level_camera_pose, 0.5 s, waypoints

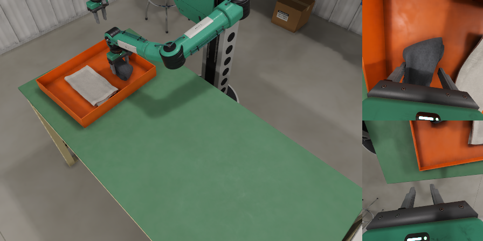R -453 970 1465, -1 100 -1, -66 -1 -75, 40. L -336 1113 1222, 0 100 0, -67 0 -74, 85. Base. Camera 1145, 0 79 61, 100 0 0
R387743616499600499434499425040 L416778556500600500433500426085 B500500500

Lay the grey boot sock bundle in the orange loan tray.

L416763555500600500433500425085
